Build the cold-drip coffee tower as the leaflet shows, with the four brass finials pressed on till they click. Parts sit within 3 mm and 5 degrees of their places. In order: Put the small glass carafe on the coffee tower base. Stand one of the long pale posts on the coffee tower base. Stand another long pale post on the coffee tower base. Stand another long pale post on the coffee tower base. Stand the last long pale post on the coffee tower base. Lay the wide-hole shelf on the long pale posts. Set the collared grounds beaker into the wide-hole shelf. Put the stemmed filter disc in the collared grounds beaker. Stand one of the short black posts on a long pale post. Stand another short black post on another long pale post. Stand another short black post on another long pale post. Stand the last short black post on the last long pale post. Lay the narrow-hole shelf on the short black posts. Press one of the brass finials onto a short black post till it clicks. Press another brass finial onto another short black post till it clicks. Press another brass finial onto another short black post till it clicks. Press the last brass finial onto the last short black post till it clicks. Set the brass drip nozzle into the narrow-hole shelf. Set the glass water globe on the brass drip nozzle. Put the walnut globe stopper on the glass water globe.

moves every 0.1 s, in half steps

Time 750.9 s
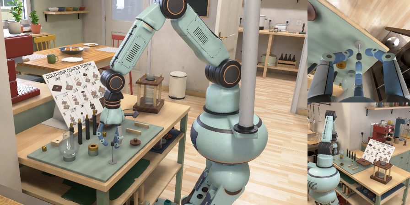C520 R467641522500600500465500406034t500476647i523513647m479512647e516510548

R500500500t500505498i493496497m507496497
Rt500501500i498499500m501500500
Rt500504500i497498500m504498500
Rm502499501
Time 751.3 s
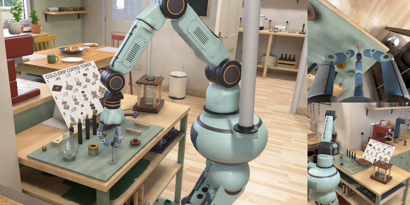C520 R467641522500600500465500406025t500480646i519511646m483510646e516510548

Rt500504500i497498500m503498500
Rt500504500i497498500m504498500
Rt500504500i497498500m504498500
Rt500504500i497498500m504498500
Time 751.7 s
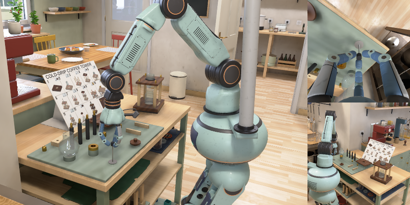C520 R467641522500600500465500406016t500485646i515509646m487508646e516510548

Rt500504500i497498500m504498500
Rt500504500i497498500m504498500
Rt500504500i496498500m504497500
Rt500504498i494497497m506496497
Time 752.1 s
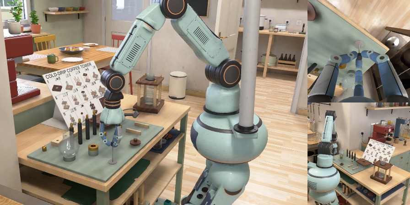C520 R467641523500600500465500406011t500488647i513508647m489507647e516510548

Rt500514492i482490488m519489487
Rt500523484i472484477m529483475
R500498500t500525483i470483475m531482473
R500482503t500519488i476486483m525486481
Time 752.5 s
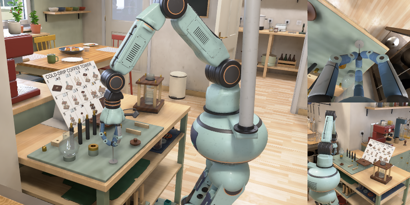C520 R467640523500600500465500406007t500490645i512506645m490506646e517510548

R503464510t500516491i479488486m522487484
R509460539500508500500
R514462571500516500500
R518466591500522500500
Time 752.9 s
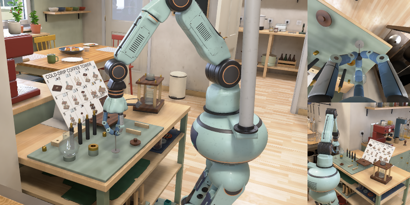C520 R469632533499600499458499409007t500489646i512506645m490506646e522504553

R520468597502522499500t500518489i477487484m524487482
R520468597502522499500
R519468598502522499500t500520487i474486481m527485479
R519470598502522499500t500523485i472484478m529483475
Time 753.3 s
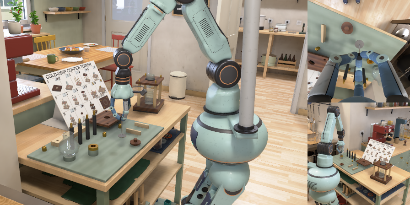C520 R473625555500600500443499418007t500490645i512506645m490506646e529497564

R520470597502522499500t500524484i470484476m530483473
R520468597502522499500t500523484
R520468597502522499500m530483474
R519468598502524499500
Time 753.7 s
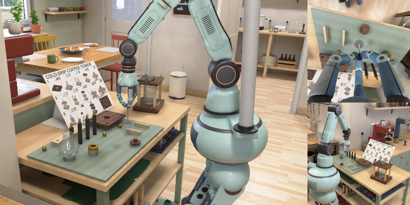C520 R477618576500600499430499429007t500490645i512507645m491506646e537493573

R519470598502522499500
R519470596502522499500
R517470597502522499500
R519468598503522500500
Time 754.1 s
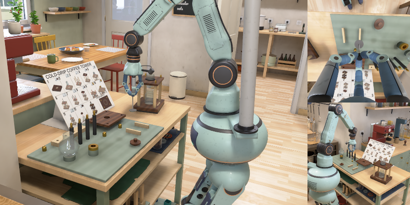C520 R481611597500600499419499441007t500490645i512507645m491506646e543490579

R519468598503522500500
R519468598502522499500
R519470598502522499500
R517470600502522499500
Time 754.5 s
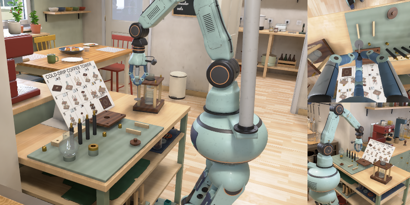C520 R486605619500600499410499455007t500490645i512507645m491506646e546489584

R517468597502522499500
R519468598502522499500
R519470598502522499500
R519470598502524499500
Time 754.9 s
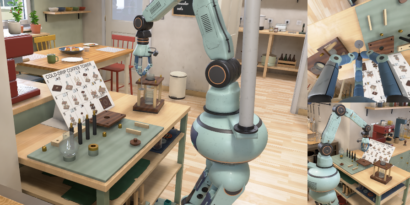C520 R490598640500600499404500471007t500490645i512507645m491506646e547490591

R517468597503522500500
R519468598503522500500
R519470598502522499500
R519472598502522499500
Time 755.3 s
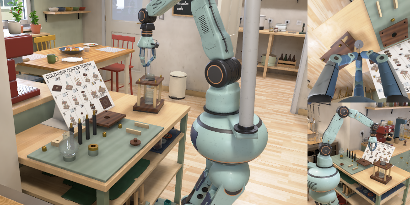C520 R494591662500600499401500488007t500490645i512507645m491506646e546493600

R517474597502522499500
R520476597502522499500
R521480599500522500500
R518486591501520502500
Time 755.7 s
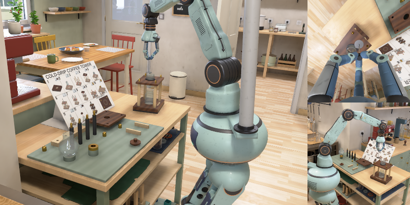C520 R498586683500600499400500504007t500490645i512507645m491506646e544499612

R515492581503518500500
R511504558502514499500
R506516539502510499500
R502520519t500520487i473485479m529484476
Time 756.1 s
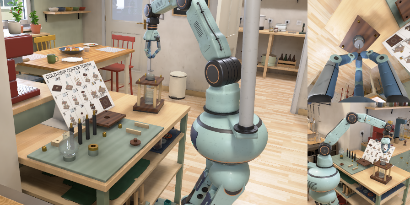C520 R500588695500600500401500513007t500490645i512507645m491506646e543505621

R501516504t500515491i478488485m523488483
R502510499
R500504500501500502500
hold
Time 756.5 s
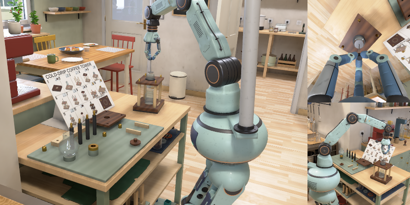C520 R500589695500600500401500514007t500490645i512507645m491506646e543506622

hold
hold
R498510501
R498522501
R498528501
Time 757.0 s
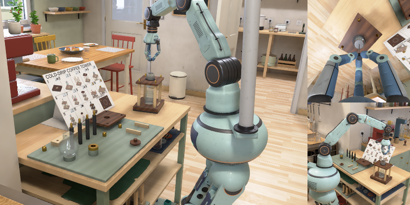C520 R500592695500600500401500514007t500490645i512507645m491506646e542506622

R500532500
R500544500
R500554500
R500556500
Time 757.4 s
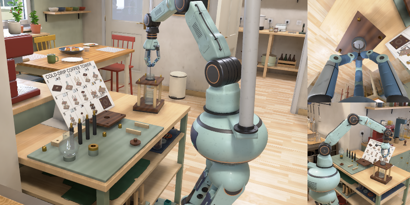C520 R500601695500600500401500514007t500490645i512507645m491506646e541509624

R500550500
R502538499
R500524500
R500512500
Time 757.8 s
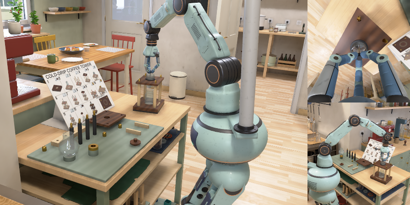C520 R500610695500600500401500514007t500490645i512507645m491506646e540511626

hold
hold
Rt500512494i483491490m518491488
Rt500504498i494497497m507497497
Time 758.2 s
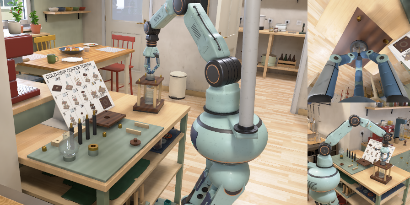C520 R500610695500600500401500514008t500489646i512507645m490506646e540511626

R500502500t500499500i501500500m499500500
Rt500497500i502501500m498501500
Rt500495500i504502500m496502500
Rt500490500i508505500m491505500
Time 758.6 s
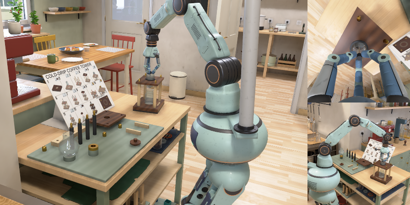C520 R500610695500600500401500514016t500485646i515508646m487508646e540511626

hold
Ri503503501
R500496500t500498501i500501501
R500478500
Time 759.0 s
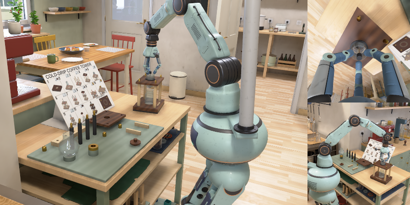C520 R500610695500600500401500514030t500477646i520512647m480512646e540511626

R498462494
R482462468500492500500
R465472438500484500500
R454492419500482500500
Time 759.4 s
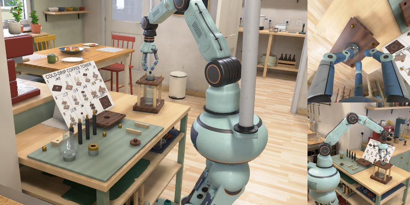C520 R495603686500600501400500506030t500477647i520512647m480512646e540506620

R448506411499480498500
R446514409499478498500
R448518411498478501500
R448520408498478501500
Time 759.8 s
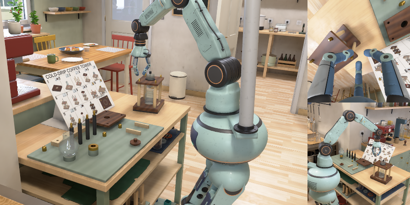C520 R484606666500600500400500490030t500477647i520512647m480512646e536502610

R449518410500478500500
R447518407500478500500
R446518409498480501500
R446518409498480501500
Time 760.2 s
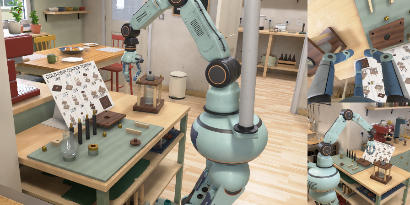C520 R472610646500600501403500474030t500477647i520512647m480512646e532501602

R448518408498478501500
R448518408498478501500
R448520411497478500500
R448520411499478498500
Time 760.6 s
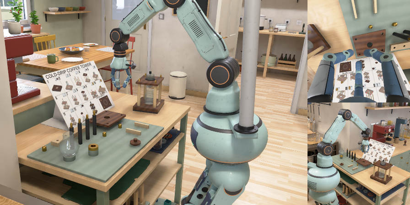C520 R461614626501600500409501458030t500477647i520512647m480512646e526502595

R448518411500480500500
R448518408498480501500
R448518408498478501500
R448518411498478501500
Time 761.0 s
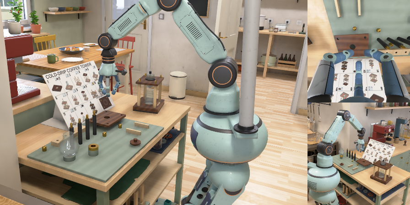C520 R449618606501600500417501444030t500477647i520512647m480512646e519505587

R448520411498478501500
R452518416498480501500
R458516426498484501500
R467518444498488501500
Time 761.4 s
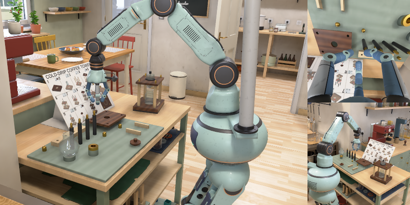C520 R440622589501600500425500434030t500477647i520512647m480512646e512511580

R477520459498490501500
R488520479
R495518494
R500512500
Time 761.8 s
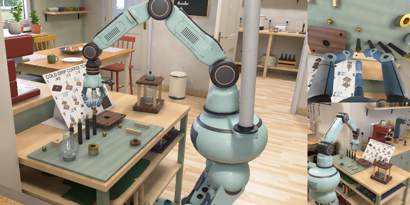C520 R437626585500600500427500431030t500477647i520512647m480512646e509514578

hold
R500502500
hold
hold
hold
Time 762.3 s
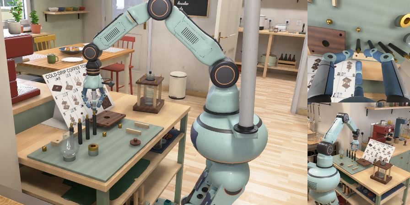C520 R437627585500600500427500431030t500477647i520512647m480512646e509514578

R501520502t500498500i502501500m499501500
R503540503
R501552502
R498550501
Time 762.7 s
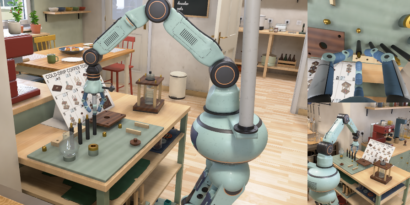C520 R438634585500600500427500431033t500475647i521513647m479512646e506517579

R500540500
R500526500
R500512500
R500504500
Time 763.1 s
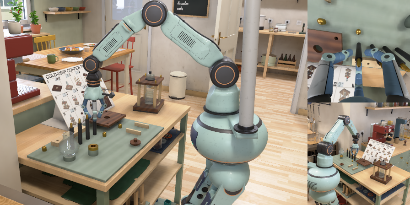C520 R437640585500600500427500431034t500475647i522513647m479512646e503521579

hold
hold
Rt500507500i495497500m505497500
Rt500513500i489494500m510494500
Rt500512500i489494500m510494500
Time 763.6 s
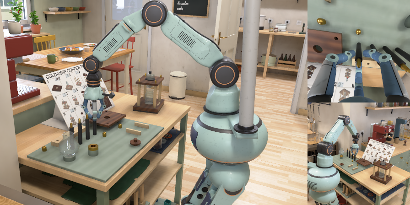C520 R438640585500600500427500431018t500484647i515509647m485509647e503521579

Rt500504498i494496497m505497498
Rt500512494i485491491m515491491
Rt500519489i477486484m524486484
R500496500t500523487i473485481m527485481
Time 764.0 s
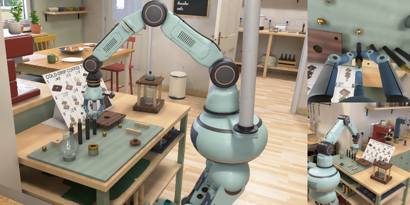C520 R438640585500600500427500431012t500487646i512507646m488507646e503521579

R500480500t500524485i471483478m529484478
R501460502m528484478
R510438515500502500500t500522486i472484479m528483479
R522426533500508500500m527483479
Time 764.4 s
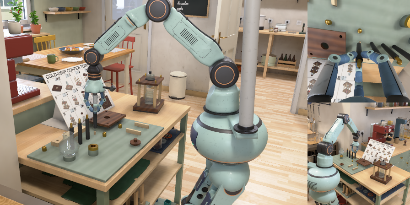C520 R439630587500600500426500432011t500488646i512508646m488507646e507516579

R537434558500514500500
R548452574502518499500
R552462582502518499500
R553462581500518500500
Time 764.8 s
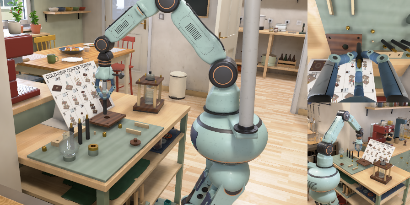C520 R449619603499600500418499442011t500488646i512508646m488507646e517507585

R554460582499520498500
R554460582500520497500
R553460583502520499500
R552460582502520499500
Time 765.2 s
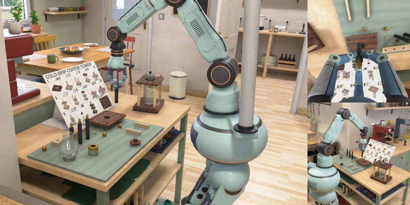C520 R461610622499600500410499456011t500488646i512508646m488507646e527501591

R554462582502520499500
R552462582502518499500
R552460582502518499500
R552460582502520499500
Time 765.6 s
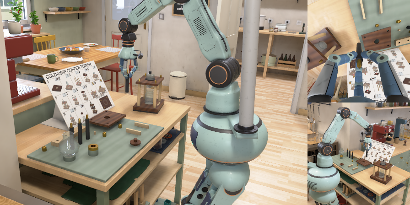C520 R472602640500600500405500469011t500488646i512508646m488507646e534497596

R553462581500520500500i473483478m528484478
R552462582500520500500
R553460583502520499500
R553460583500520497500
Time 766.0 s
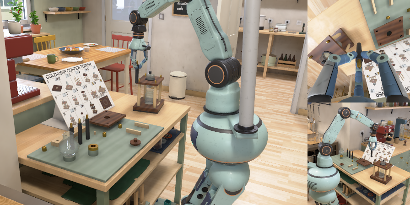C520 R484593658499600500401499484011t500487646i512507646m488507645e540496601

R553462583500518497500
R553466583502518499500
R553468583502520499500
R554472585500520500500
